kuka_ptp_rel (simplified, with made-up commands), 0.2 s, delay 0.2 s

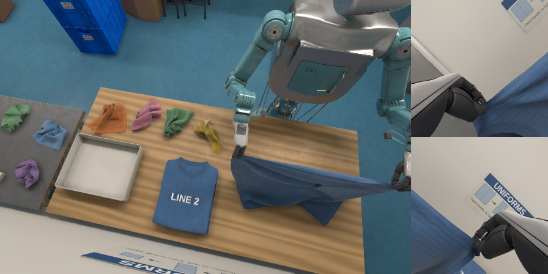R joints 21 21 0 123 16 -75 11, 534 -289 1121, 45 1 -89, 89 1 45, 0, tips 14 46 121, 22 54 125, 2 53 123. L joints 20 26 2 122 20 -73 13, 534 314 1122, 45 0 -89, -89 0 -45, 0, tips 15 -43 123, 21 -58 125, 4 -57 125. Torso joints 418. Base. Camera 816 -358 1982, -36 -8 -93, -20 98 -1

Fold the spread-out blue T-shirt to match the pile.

R: PTP_REL {A1 -4.47, A2 0.10, A3 0.83, A4 2.34, A5 -0.02, A6 0.41, A7 0.19}
L: PTP_REL {A1 -4.80, A2 -0.02, A3 1.24, A4 2.47, A5 -0.10, A6 0.91, A7 0.16}
